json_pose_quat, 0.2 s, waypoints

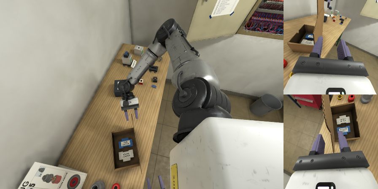R 247 -347 225, -23 74 -63, 95 30 0, 41. L 108 -67 176, 29 -96 -3, -96 -29 1, 44. Base. Head -85 57. Camera 166 -69 896, 5 -54 -84, -100 -9 0
{"right": {"position": [0.247, -0.347, 0.225], "rotation": [0.346, -0.534, -0.728, -0.255], "gripper": 0.041}, "left": {"position": [0.108, -0.067, 0.176], "rotation": [0.416, 0.578, -0.425, 0.558], "gripper": 0.044}, "base": [0.000, 0.000, 0.000], "head": [-1.479, 0.999]}

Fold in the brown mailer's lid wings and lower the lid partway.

{"right": {"position": [0.238, -0.320, 0.201], "rotation": [0.345, -0.538, -0.725, -0.257], "gripper": 0.026}, "left": {"position": [0.109, -0.066, 0.176]}, "head": [-1.476, 1.000]}
